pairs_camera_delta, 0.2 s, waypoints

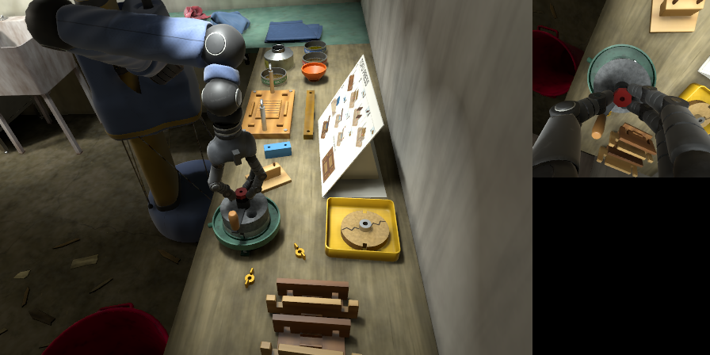R -65 33 907, 9 74 67, 93 -30 20, 20, tips 0 -23 176, 15 19 178, -15 20 177. Base. Camera 796, -9 -74 -67

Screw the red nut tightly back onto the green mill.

position x=+1 y=-1 z=+0 rotation rx=+3.7 ry=+29.3 rz=+26.3 grip=-15 thumb thumb_x=+0 thumb_y=+10 thumb_z=-4 index index_x=+0 index_y=-7 index_z=-2 middle middle_x=+0 middle_y=-5 middle_z=-2 | base forward=+0 left=+1 turn_left=+0.0
